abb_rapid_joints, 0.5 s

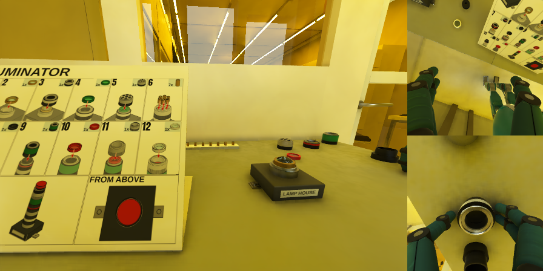R joints 65 113 -97 68 133 -59 -104, 252 -749 18, -1 0 -100, 50 87 0, 71, tips 0 -45 146, 12 44 146, -12 43 147. L joints 115 105 -60 124 -65 100 -41, 361 329 308, 24 0 -97, 0 -100 0, 126, tips 0 75 145, 12 -74 147, -12 -74 147. Torso joints 447. Base. Camera 191 -38 191, 89 -39 -22, -40 -91 0
T_ROB_R: MoveAbsJ [64.9,113.1,-97.1,67.6,133.0,-59.2,-103.8], vmax, fine, tool0;
T_ROB_R: g_MoveTo 71.3;
T_ROB_R: Set_thumb [0.0,-44.9,145.6];
T_ROB_R: Set_index [11.5,43.5,146.4];
T_ROB_R: Set_middle [-11.5,43.4,146.8];
T_ROB_L: MoveAbsJ [114.8,105.3,-59.5,123.5,-64.8,100.4,-40.5], vmax, fine, tool0;
T_ROB_L: g_MoveTo 126.1;
T_ROB_L: Set_thumb [0.0,75.1,145.4];
T_ROB_L: Set_index [11.5,-74.1,146.5];
T_ROB_L: Set_middle [-11.5,-74.1,146.5];
Set_torso [447.2];
Set_base [0.0,0.0,0.0];

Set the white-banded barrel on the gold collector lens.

T_ROB_R: MoveAbsJ [64.9,113.2,-97.1,67.7,133.0,-59.2,-103.7], vmax, fine, tool0;
T_ROB_R: g_MoveTo 38.2;
T_ROB_R: Set_thumb [0.0,-23.2,142.9];
T_ROB_R: Set_index [11.5,26.0,144.7];
T_ROB_R: Set_middle [-11.5,26.7,145.0];
